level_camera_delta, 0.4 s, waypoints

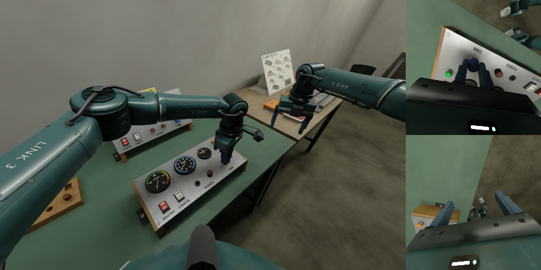R 333 361 478, 0 100 -1, 92 0 -39, 94. L 86 412 364, 1 100 0, -61 1 -79, 25. Base. Head 0 40. Camera 527, 0 64 77, 100 0 0

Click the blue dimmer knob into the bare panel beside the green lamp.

R500500500 L499509504498500498476
